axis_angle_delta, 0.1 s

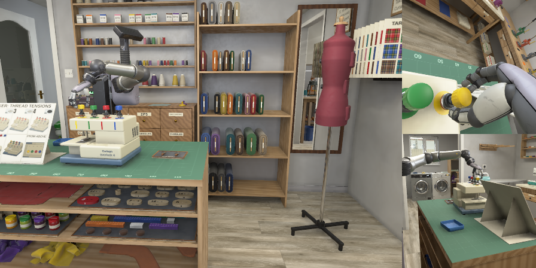R 74 -685 261, 0 1 -100, -69 -72 -1, 36, tips 13 15 104, 20 63 105, 5 64 105, -8 33 55. Base. Camera 722 -1871 388, -7 98 -21, 100 8 0

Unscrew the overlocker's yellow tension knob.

position: -0.1 -0.1 0.0; rotation: -0.01 0.01 -1.00 33.0; gripper: 3.6; thumb: 0.0 0.0 0.0; index: 0.0 0.0 0.0; middle: 0.0 0.0 0.0; ring: 0.0 0.0 -0.1
base: 0.0 0.0 0.0
